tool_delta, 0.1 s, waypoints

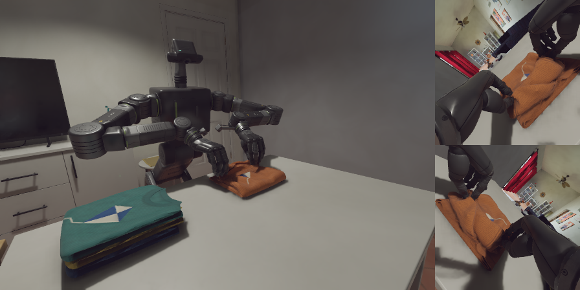R -4 248 653, 23 94 -25, 81 -33 -49, 0, tips 18 46 122, 22 61 127, 3 57 125, -13 50 122, -28 52 109. L 124 246 743, 13 94 -32, -27 34 90, 0, tips 16 -39 124, 22 -53 126, 9 -53 127, -13 -47 122, -28 -49 109. Base. Camera 293, -1 22 97, 100 7 0

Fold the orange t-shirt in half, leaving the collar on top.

R496511479500500500500t502529482i498474489m501488494r500500500l500500500 L498488480499500500500t505461478i496524488m496514492r500500500l500500500 B500500500
